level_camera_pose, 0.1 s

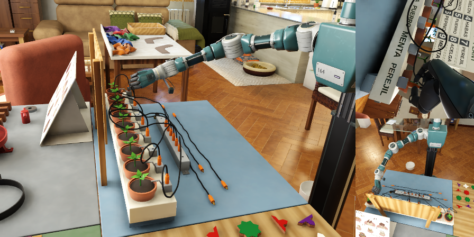R -212 497 1392, -89 40 20, -26 -9 -96, 3, tips 16 34 106, 18 59 109, 7 45 63, -10 44 56, -22 42 51. Base. Camera 1414, 2 42 91, 100 -5 0
R447624598411540520474491404003t500500500i500500500m500500500r500500500l500500500 B500500500

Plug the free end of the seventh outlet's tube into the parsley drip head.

R453616597412542524469490405009t500495500i499506499m500499504r500498503l500499503
